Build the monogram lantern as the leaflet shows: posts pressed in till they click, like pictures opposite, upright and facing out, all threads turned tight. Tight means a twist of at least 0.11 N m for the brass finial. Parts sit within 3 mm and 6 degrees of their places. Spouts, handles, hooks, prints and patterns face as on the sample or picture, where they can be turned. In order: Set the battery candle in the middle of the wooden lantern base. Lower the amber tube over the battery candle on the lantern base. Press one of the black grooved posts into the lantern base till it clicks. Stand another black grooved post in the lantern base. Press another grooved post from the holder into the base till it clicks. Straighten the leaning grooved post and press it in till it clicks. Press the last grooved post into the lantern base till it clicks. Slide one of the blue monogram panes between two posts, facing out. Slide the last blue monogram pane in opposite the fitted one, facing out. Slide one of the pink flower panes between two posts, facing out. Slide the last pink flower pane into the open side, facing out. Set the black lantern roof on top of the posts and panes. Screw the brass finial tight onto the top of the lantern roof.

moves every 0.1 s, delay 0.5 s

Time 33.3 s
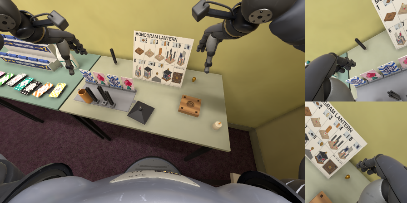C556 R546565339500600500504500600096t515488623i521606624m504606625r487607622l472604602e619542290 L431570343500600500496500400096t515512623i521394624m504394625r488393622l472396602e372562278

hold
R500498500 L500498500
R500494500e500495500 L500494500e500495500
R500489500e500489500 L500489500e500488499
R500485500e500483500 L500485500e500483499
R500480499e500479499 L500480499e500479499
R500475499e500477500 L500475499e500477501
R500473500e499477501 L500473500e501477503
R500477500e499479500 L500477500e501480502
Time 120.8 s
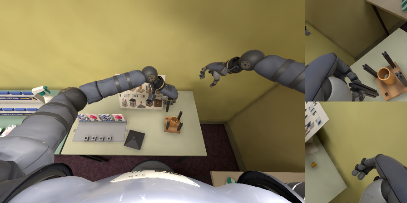C556 R576617361500600500454500589055t515512624i524582626m507582625r490540566l479539559e630554274 L525639337501600499400501509004t515468625i516444625m507455563r490457556l478458551e428589311

hold
hold
hold
L500501499
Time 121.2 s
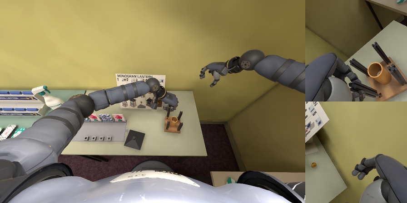C556 R576616361500600500453500589055t515512624i524582626m507582625r490540566l479539559e630554274 L527655336501600499401501511004t515468625i516444625m507455563r490457556l478458551e433596308

L500503498500499500500
L500504498
L499505499
L500505500
L500505500
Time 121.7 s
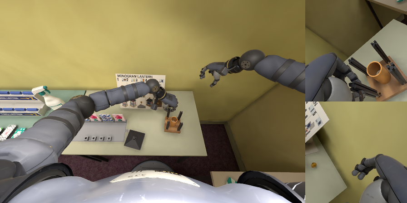C556 R576616361500600500453500589055t515512624i524582626m507582625r490540566l479539559e630554274 L527656336501600499401501511004t515468625i516444625m507455563r490457556l478458551e433596308

L500505500
L500505500
L500503500
hold
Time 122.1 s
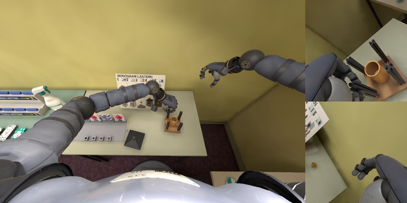C556 R576616361500600500453500589055t515512624i524582626m507582625r490540566l479539559e630554274 L527658336501600499401501510004t515468625i516444625m507455563r490457556l478458551e433597307

hold
L500504500
L500508500
L500510499
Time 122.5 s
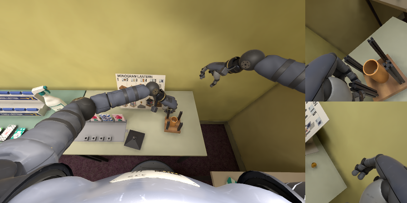C556 R576616361500600500453500589055t515512624i524582626m507582625r490540566l479539559e630554274 L527660336501600499401501510004t515468625i516444625m507455563r490457556l478458551e433598307

L499512499
L498515500
L498517500
L497518499
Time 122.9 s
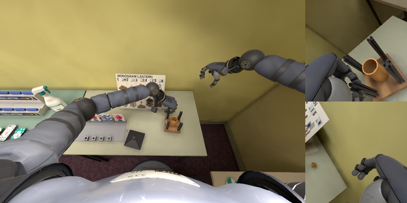C556 R576616361500600500453500589055t515512624i524582626m507582625r490540566l479539559e630554274 L527661336501600499401501510004t515467625i516444625m507455563r490457556l478458551e433598306

L498517499
hold
L497514499
hold
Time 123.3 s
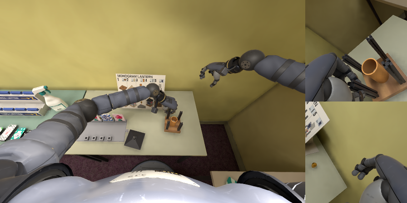C556 R576616362500600500453500589055t515512624i524582626m507582625r490540566l479539559e630554275 L528663337502600500401502510004t515468625i516445625m507455563r490457556l478458551e435600307

hold
L497511499t501492498i501507498
L497507499t500499500i500501500
L498504500t500502500i500499500
L498500500t500503500i500498500
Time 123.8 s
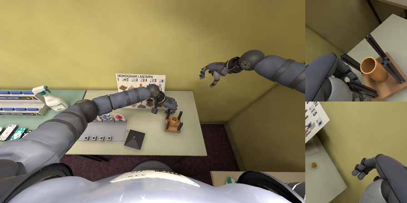C556 R576616362500600500453500589055t515512624i524582626m507582625r490540566l479539559e630554275 L528664337502600500401502510004t515469625i516445625m507454563r490457556l478458551e435600306

L498498499t500504500i499497500
L498496500t500507500i499490500m500501503r500501502l500501501
L499491500i499485500m500501505r500504504l501502505
L500484500i500488500m500501507r500501505l500501504e496490506
L500474500i500495500m499499504r500501503l501502504
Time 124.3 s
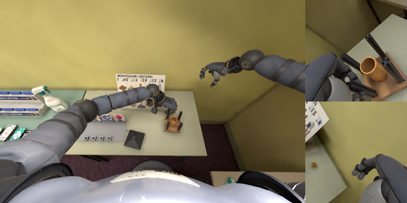C556 R576616361500600500453500589055t515512624i524582626m507582625r490540566l479539559e630554274 L527663336501600499401501510007t514471625i516443625m507454562r490457556l478458551e434600305

L500467500m499500505r500500502l501501504
L500472500t501500500m500501504r500500502l501501504
L500481500m500500502r500500502
L500491499m500500502r500500502
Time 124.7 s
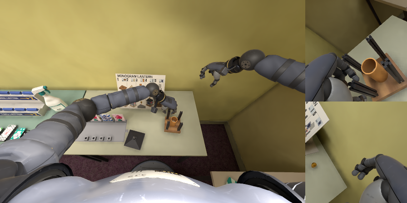C556 R576616361500600500453500589055t515512624i524582626m507582625r490540566l479539559e630554274 L527661336501600499401501510019t514477625i515431625m507456567r490459559l478460554e434599306

Lr500500502
Lr500500502
Lr500500502
hold
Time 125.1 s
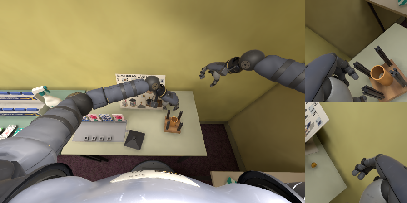C556 R576617361500600500454500589055t515512624i524582626m507582625r490540566l479539559e630554274 L527649336501600500401501510021t515478625i515428625m506456573r490459562l479461558e431594309

Lt500504500i500495501m500500504
Lt500514502i502485502m499496522
Lt500526500i505474500m498474543
Lt500528498i506475498m497451544
Lt500520497i506484498m501444526
Li504492498m502466506
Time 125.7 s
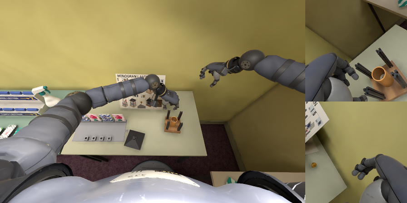C556 R576617361500600500453500589055t515512624i524582626m507582625r490540566l479539559e630554274 L527647336501600499401501510021t515478625i515428625m506456574r490459566l479461559e431593310

Lm502483499
hold
L499499500500501500500t500497501i500507501m501505500
L493499500500503500500t500489501i500516501m501513500
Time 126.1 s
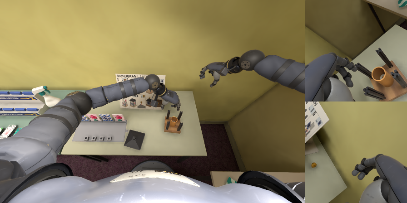C556 R576617361500600500453500589055t515512624i524582626m507582625r490540566l479539559e630554274 L527647336501600499401501510070t515502625i520402626m504432618r490459566l479461559e431593310

L485499500500506500500m500513500
L473500499500511500500t500488500i500512500m500512500
L463500498500515500500t500489500i500512500m500512500
L458501499500517500500t500488500i500512500m500512500
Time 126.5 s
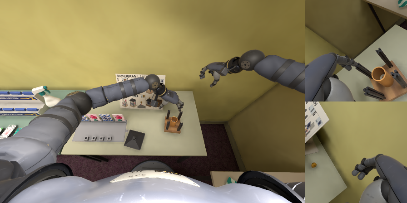C556 R576617361500600500453500589055t515512624i524582626m507582625r490540566l479539559e630554274 L527647336501600499401501510096t515512623i524395624m506395625r490459566l479461559e431593310

L457502499500518500500t500488500i500512500m500512500
L456502499500518501500t500490500i500505500m500511500
L456503498500518501500t500490500i500505500m500505500e480492496
L456503498500519500500t500501500i500501500m499500500e482491497
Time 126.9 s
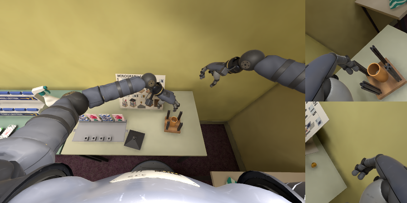C556 R576617361500600500453500589055t515512624i524582626m507582625r490540566l479539559e630554274 L520647336501600499402501520074t515499624i524412625m506410625r490459566l479461559e426592309

L456503499500519500500t500497499i500505499m500502499r500500499
L456502499500518501500t500497500i500501500m500502500r500500501
L456502499500518501500t500495500i500501500m500501500r500501500
L457503499500519500500t501491499i500503500m500503500r500500498l500499498
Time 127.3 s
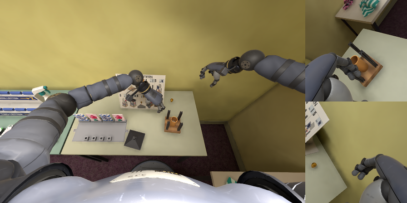C556 R576617361500600500453500589055t515512624i524582626m507582625r490540566l479539559e630554274 L499648335501600500413501548043t515484625i523426625m506427625r490459566l479461559e414590306

L457503499500519500500t500498500i500501500m500501500r499500500l500500501
L456503498500518501500t500501500i500499500r500500501l500500501
L456503498500518501500e487490497
L457503499500518501500
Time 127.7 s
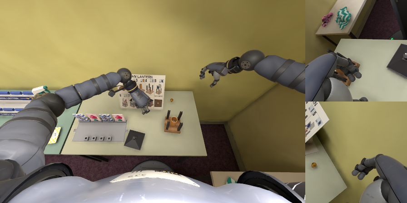C556 R576617361500600500453500589055t515512624i524582626m507582625r490540566l479539559e630554274 L479649334500600500430500571036t515480624i524429625m506428625r490460566l479461559e406587303

L457503499500518501500
L456503498500518500500
L457503498500518500500
L458505499500518501500
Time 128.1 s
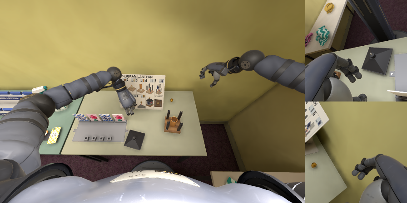C556 R576617361500600500453500589055t515512624i524582626m507582625r490540566l479539559e630554274 L462650334501600500449500586031t515476624i524430625m506430625r490460566l479461559e401585301

L461506499500517501500
L473508499500512500500
L484509499500507500500
L493507500
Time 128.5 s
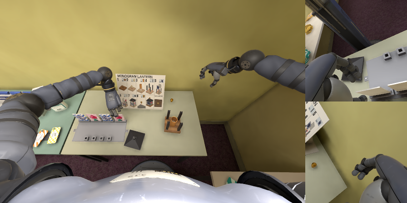C556 R576617361500600500453500589055t515512624i524582626m507582625r490540566l479539559e630554274 L443651333501600500475500597034t515478624i524429625m506429625r490460566l479461560e395582299

hold
L501500500
hold
hold
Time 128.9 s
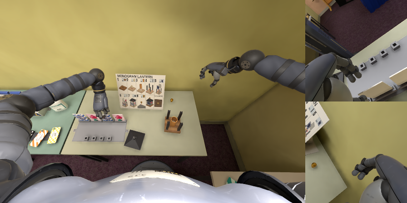C556 R576617361500600500453500589055t515512624i524582626m507582625r490540566l479539559e630554274 L426655333501600500500500600034t515478624i524429625m506429625r490460566l479461560e392580296

hold
L501504500t500496500i500504500m500504500
L501509501500501501500
L500513501t500496500i500504500m500504500e506503504
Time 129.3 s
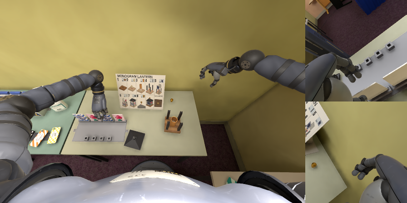C556 R576617361500600500453500589055t515512624i524582626m507582625r490540566l479539559e630554274 L425656333501600500501500600034t515478624i524429625m506429625r490460566l479461560e392580296

L500515501t500496500i500504500m500504500e506503504
L500514500t500496500i500504500m500504500
L500511499t500496500i500504500m500504500
L500506500t500496500i500504500m500504500
L500503500t500496500i500504500m500504500
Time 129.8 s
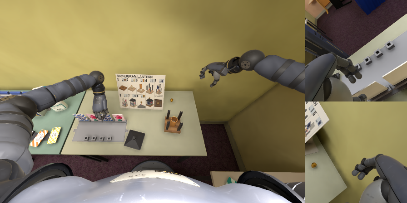C556 R576617361500600500453500589055t515512624i524582626m507582625r490540566l479539559e630554274 L425658333500600500502500600027t515474624i524432625m506433625r490460566l479461560e393582297

Lt500496500i500505500m500504500
Lt499496500i500505500m500504500
Lt499496500i500505500m500504500
Lt500496500i500505500m500504500
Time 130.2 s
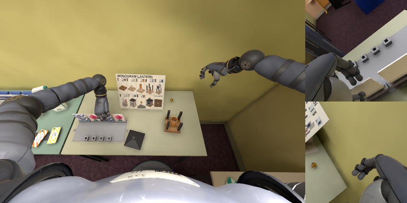C556 R576617361500600500453500589055t515512624i524582626m507582625r490540566l479539559e630554274 L425664333500600500502500600018t515470624i524437625m506438625r490460566l479461560e395583298

Lt500496500i500505500m500504500
Lt500496500i500505500m500504500
Lt500499500i500501500m501500500
Lt501494498i499503499m500501499r500500499l500500499
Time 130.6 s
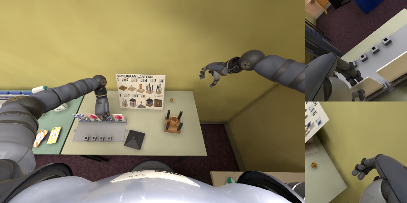C556 R576617361500600500453500589055t515512624i524582626m507582625r490540566l479539559e630554274 L425664333500600500502500600009t515465624i524442625m506442625r490460566l479461560e395583298

L500499500t501489495i498505497m500503497r500500497l500500497
L500493500t501486495i498507497m499506497l501500497
L500484500r500500497
L500470500r500500497l501499497
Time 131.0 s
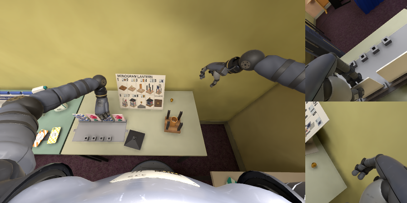C556 R576617361500600500453500589055t515512624i524582626m507582625r490540566l479539559e630554274 L425664333500600500502500600000t515462625i524447626m506447625r490460566l479461560e395583298

L500457500i498508497r500500497
L501450500499499500500r500500497l500500498
L503449500499498500500r500500497l500500498e489475500
L509459500500493500500e493474504
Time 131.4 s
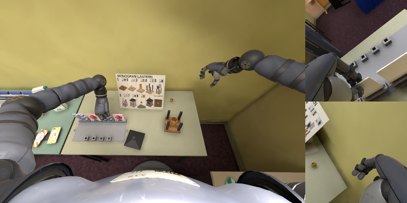C556 R576617361500600500453500589055t515512624i524582626m507582625r490540566l479539559e630554274 L425663333500600500502500600000t515460624i523447625m506447624r490460564l479461557e395583297

L516473500499487500500
L521486500499484500500i499507497r500499498l500499499
L523494501499482500500
L523498501500481499500
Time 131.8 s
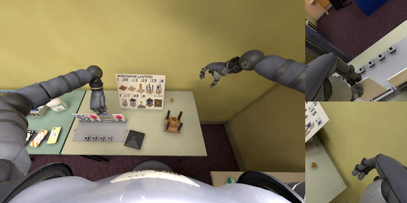C556 R576617361500600500453500589055t515512624i524582626m507582625r490540566l479539559e630554274 L425646333500600500501500600000t515460624i523448625m506447625r490460560l479460554e390576296

L523499501500481499500r499499499l500499499
L523499500500482500500
L524499500500482500500
L523499500500482499500r500498499
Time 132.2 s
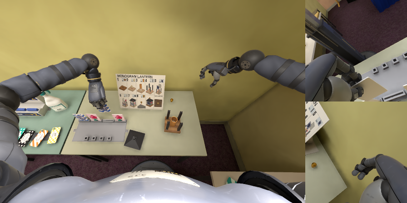C556 R576617361500600500453500589055t515512624i524582626m507582625r490540566l479539559e630554274 L431633333499600500485500599000t515460624i523448625m506447625r491460558l479460552e388569297

L523499500500482499500
L523498500500481499500
L523498501500481499500
L522499500500482500500
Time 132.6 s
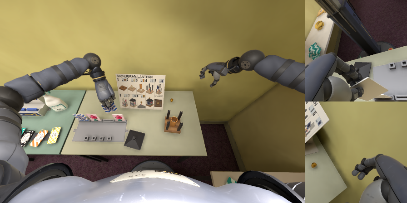C556 R576617361500600500453500589055t515512624i524582626m507582625r490540566l479539559e630554274 L443632334499600499454501589000t515460624i524448625m506447625r490459556l478459551e389572298

L523499500500482500500
L523498500500482499500
L523498500500482499500
L523498500500481499500
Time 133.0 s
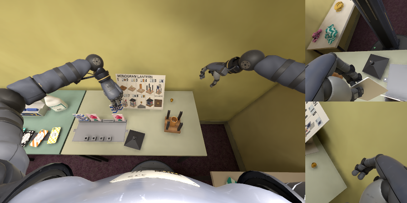C556 R576617361500600500453500589055t515512624i524582626m507582625r490540566l479539559e630554274 L452632334501600499434501575000t515460624i524448625m506447625r490457556l478458551e389573297

L523499500500481499500
L522499500500482499500
L523499500500482499500
L523498500500481500500e501498502
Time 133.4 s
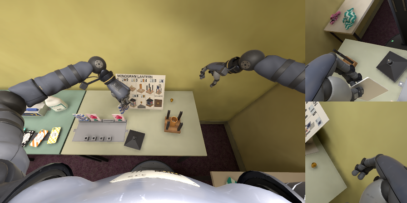C556 R576617361500600500453500589055t515512624i524582626m507582625r490540566l479539559e630554274 L463631334501600499416502554000t515460624i524448625m506447625r490457556l478458551e389575296

L523498500500481500500e502497504
L523498501501482499500
L523499500500482499500
L523498500500481499500
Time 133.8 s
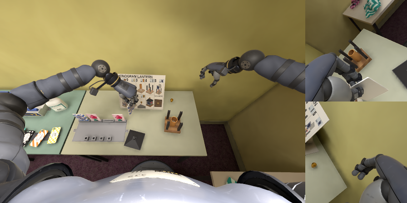C556 R576617361500600500453500589055t515512624i524582626m507582625r490540566l479539559e630554274 L474630334502600499403503524000t515460624i524448625m506447625r490457556l478458551e389576295

L523498500500481500500
L524498500500482500500
L524499500500482499500
L523499500500481499500
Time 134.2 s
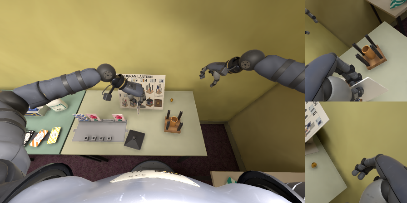C556 R576616361500600500453500589055t515512624i524582626m507582625r490540566l479539559e630554274 L484629334503600500400503496000t515460624i524448625m506447625r490457556l478458551e391576298

L523498500501481500500
L523498500501481500500
L523499500500481500500
L523499500500481500500
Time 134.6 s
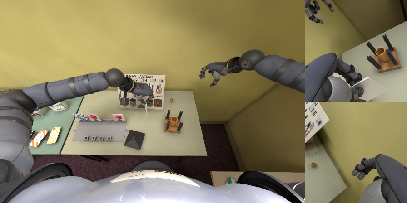C556 R576616361500600500453500589055t515512624i524582626m507582625r490540566l479539559e630554274 L494629335503600500404503472000t515460624i524448625m506447625r490457556l478458551e395577300

L523499500501481499500
L523499500501482499500
L523499500500482500500
L523499500500481500500
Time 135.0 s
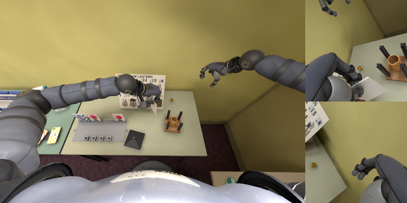C556 R576616361500600500453500589055t515512624i524582626m507582625r490540566l479539559e630554274 L505628335503600502418504443000t515460624i524448625m506447625r490457556l478458551e406585304

L524500500501481500500
L524500500501482500500e539503506
L523500500501482500500e538498507
L523501500501482500500e540501503
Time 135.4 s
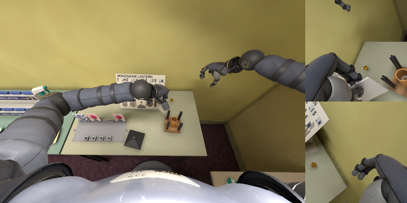C556 R576616361500600500453500589055t515512624i524582626m507582625r490540566l479539559e630554274 L514628335504600503435505424000t515460624i524448625m506447625r490457556l478458551e416590307

L522503500500482500500
L518505500500486500500
L513506500500490500500
L507504500501495500500
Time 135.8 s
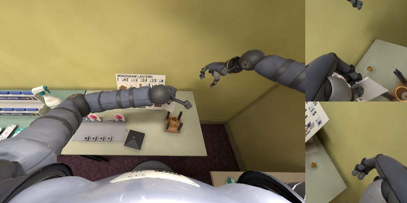C556 R576617361500600500453500589055t515512624i524582626m507582625r490540566l479539559e630554274 L526628335503600505462506408000t515460624i524448625m506447625r490457556l478458551e437594310

hold
L499500499500500500500
hold
L500500500
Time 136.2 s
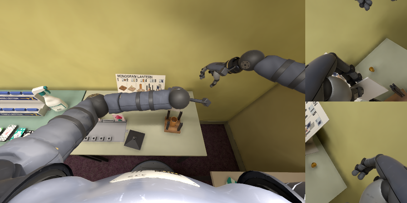C556 R576617361500600500453500589055t515512624i524582626m507582625r490540566l479539559e630554274 L534630335502600505483506402000t515460624i524448625m506447625r490457556l478458551e448596309

L501502500500498501500t503488495i498508497
L501503499500495502500
L501503499500495502500e508497502
L500503500500497502500
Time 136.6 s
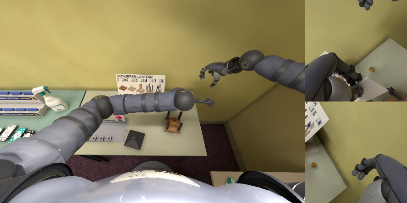C556 R576617361500600500453500589055t515512624i524582626m507582625r490540566l479539559e630554274 L536631335501600506488506401000t515460624i524448625m506447625r490457556l478458551e452597308

L500503500e501493504
L500504500e499493504
L499506500e498497502
L499507500
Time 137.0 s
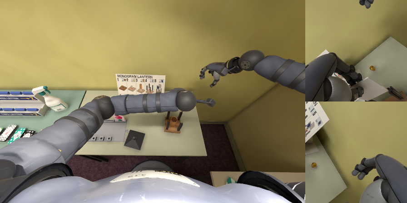C556 R576617361500600500453500589055t515512624i524582626m507582625r490540566l479539559e630554274 L536631335500600506492506401000t515460624i524448625m506447625r490457556l478458551e454597308

hold
hold
hold
L501501499
